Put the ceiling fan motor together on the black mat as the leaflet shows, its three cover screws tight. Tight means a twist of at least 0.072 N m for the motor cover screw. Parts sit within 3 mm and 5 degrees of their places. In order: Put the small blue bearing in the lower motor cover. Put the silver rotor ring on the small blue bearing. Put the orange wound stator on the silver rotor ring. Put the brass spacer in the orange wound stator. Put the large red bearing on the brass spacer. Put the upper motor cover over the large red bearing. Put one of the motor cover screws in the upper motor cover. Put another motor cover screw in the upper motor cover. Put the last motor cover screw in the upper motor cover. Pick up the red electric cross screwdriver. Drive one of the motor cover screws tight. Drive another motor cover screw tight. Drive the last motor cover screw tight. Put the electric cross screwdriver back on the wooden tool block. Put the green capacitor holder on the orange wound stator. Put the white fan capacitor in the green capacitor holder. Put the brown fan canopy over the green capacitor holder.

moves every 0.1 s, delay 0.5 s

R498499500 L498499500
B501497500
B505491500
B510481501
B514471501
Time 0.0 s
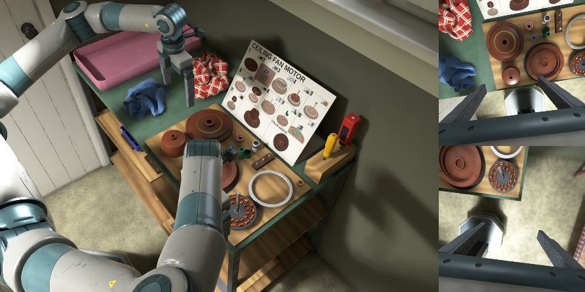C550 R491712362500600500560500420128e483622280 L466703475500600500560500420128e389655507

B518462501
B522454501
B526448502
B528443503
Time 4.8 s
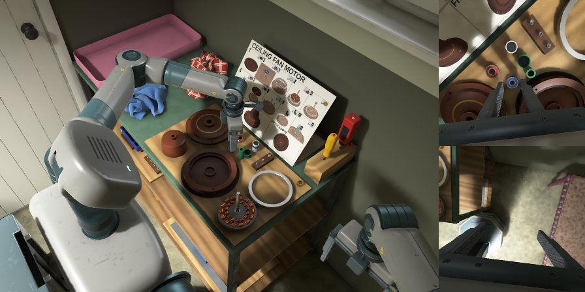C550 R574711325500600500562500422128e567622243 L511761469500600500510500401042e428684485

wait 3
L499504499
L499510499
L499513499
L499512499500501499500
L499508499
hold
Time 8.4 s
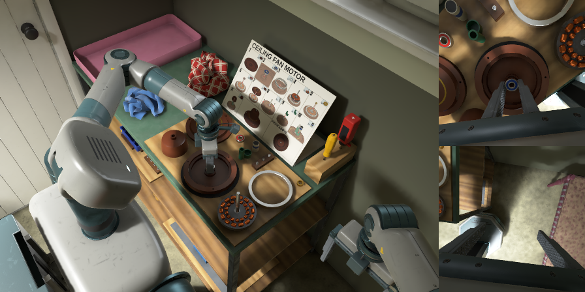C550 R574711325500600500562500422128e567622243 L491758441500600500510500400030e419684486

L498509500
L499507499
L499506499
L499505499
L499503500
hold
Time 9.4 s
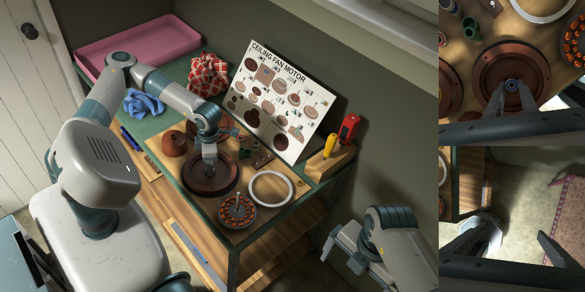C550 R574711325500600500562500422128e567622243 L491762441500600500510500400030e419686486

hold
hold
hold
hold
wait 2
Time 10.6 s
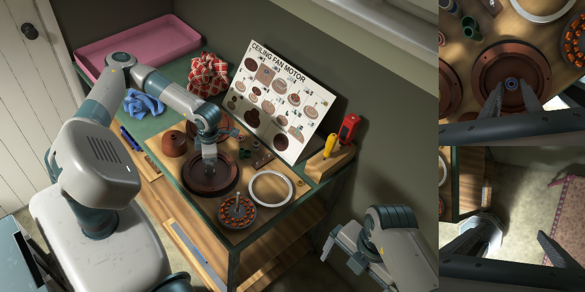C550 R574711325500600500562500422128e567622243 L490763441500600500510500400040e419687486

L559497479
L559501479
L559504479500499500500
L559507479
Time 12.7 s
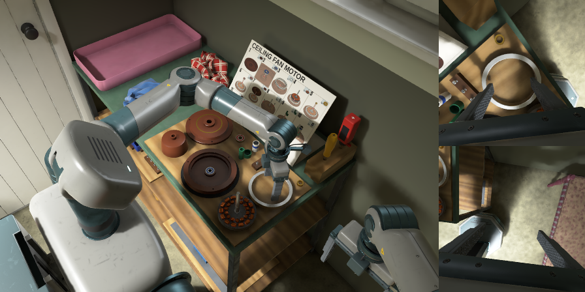C550 R574712325500600500562500422128e567622243 L543762422500600500514500401090e471687467

hold
hold
hold
hold
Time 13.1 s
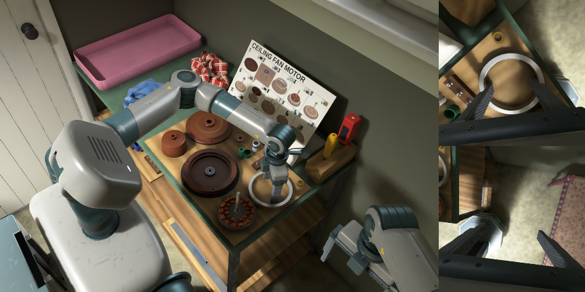C550 R574712325500600500562500422128e567622243 L543766423500600500514500401095e471690467

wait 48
L499500501
hold
hold
hold
hold
hold
L497488501
L493476502
L482462506
L468457510
L453462515
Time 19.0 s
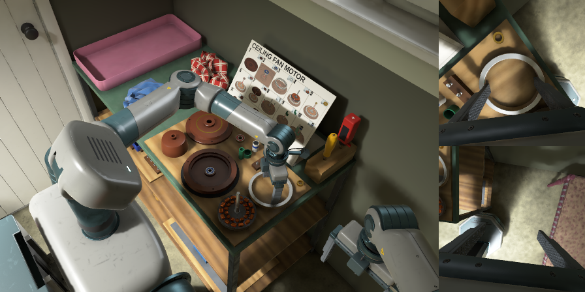C550 R574712325500600500562500422128e567622243 L543766423500600500514500401107e471690467

L444471518
L438483520
L437491522
L436499522e440496521
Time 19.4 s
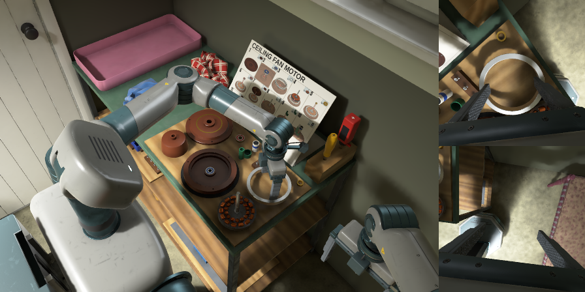C550 R574712325500600500562500422128e567622243 L540759424500600500514500401107e469687469

L436504521
L437510520
L441514519
L453517515
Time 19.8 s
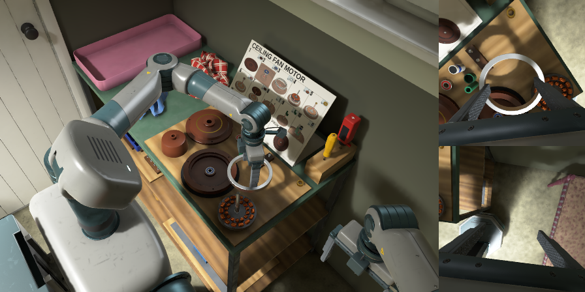C550 R574711325500600500562500422128e567622243 L522750430501600500514500401107e454682477

L467516510
L482511505
R500500499 L492505502500500501500
hold
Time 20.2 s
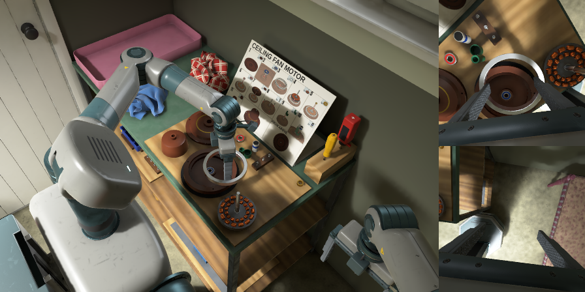C550 R574711325500600500562500422128e567622243 L502752438501600500514500401107e433681484

hold
hold
hold
hold
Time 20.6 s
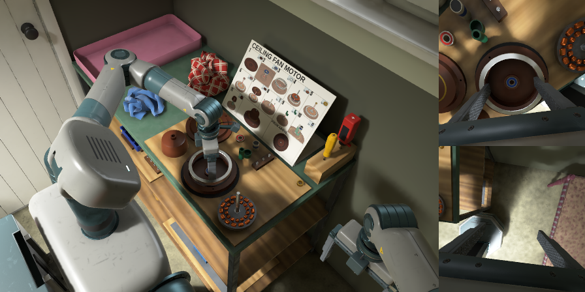C550 R573711325500600500562500422128e567622243 L491758441501600500514500401107e419684486

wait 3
L499503499
L499507499
L499511499
L499510500
L499507500
hold
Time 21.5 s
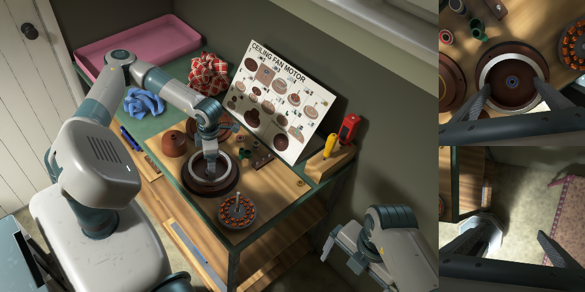C550 R574712325500600500562500422128e567622243 L491758441500600500514500401107e419684486

hold
hold
hold
L499501500500500499490
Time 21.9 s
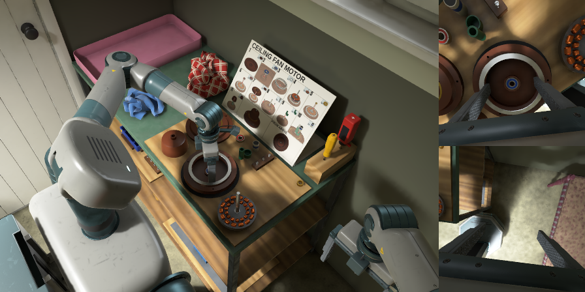C550 R574712325500600500562500422128e567622243 L491762441500600500514500401107e419686486

L499500500500500499490
L499499500500500499495
hold
L499498499500500500500
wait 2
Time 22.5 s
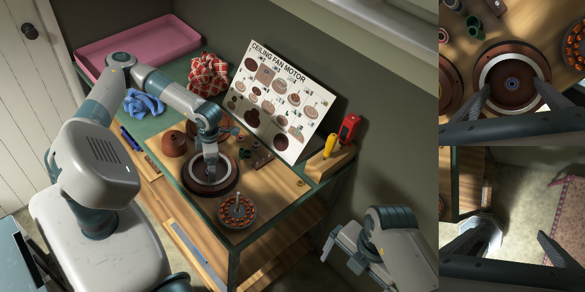C550 R574712325500600500562500422128e567622243 L491762441500600500514500401100e419687486

hold
hold
hold
L499488498
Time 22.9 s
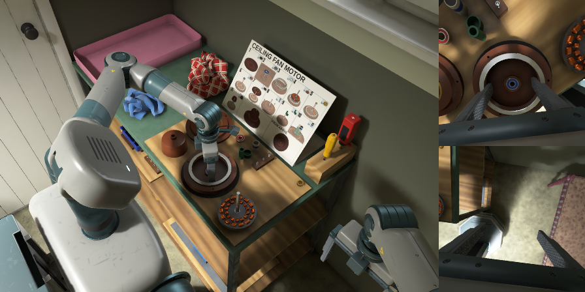C550 R574712325500600500562500422128e567622243 L491762441501600500514500401095e418687486

L500475495
L501460487
L502452476500500500460e518475500
L505451464500500500460e531472498
L508455456500500501460
L512461450500500501471
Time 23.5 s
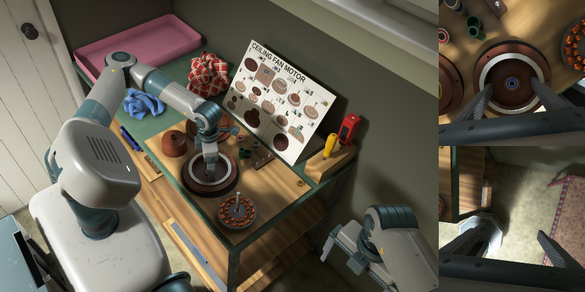C550 R574712325500600500562500422128e567622243 L491760441501600500514500401095e419686486

L517466447
L524472447
L530477448
L536482451e564485475
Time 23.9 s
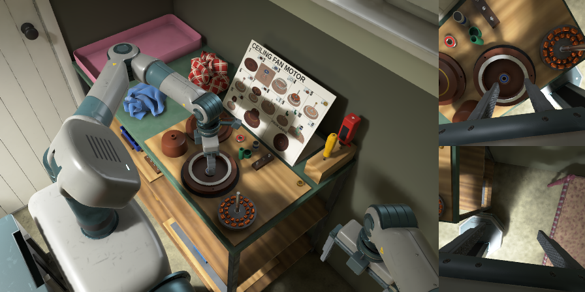C550 R573712325500600500562500422128e567621243 L492745433501600500514500401053e423679486

L539486456499500500500e559488473
L535493465e547492476
L527499475
L515501486
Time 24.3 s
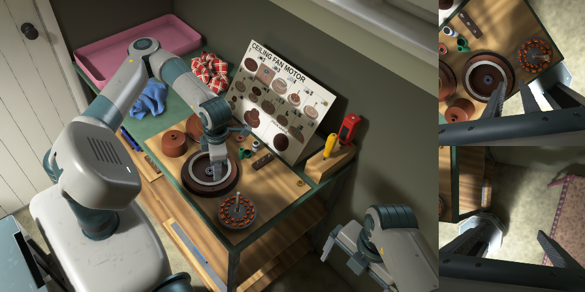C550 R574712325500600500562500422128e567622243 L498734416500600501514501401034e442671482

hold
hold
hold
hold
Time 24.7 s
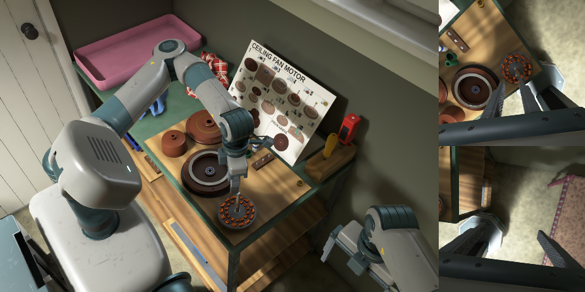C550 R574712325500600500562500422128e567622243 L511730401500600501514501401034e463667473

hold
L499510499
L498521499
L498532499
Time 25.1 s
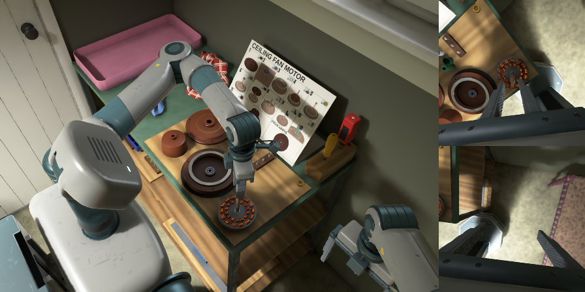C550 R574712325500600500562500422128e567622243 L514730399500600500514500401034e468667470

L498535500
L499533500
L499528499
L499518499
hold
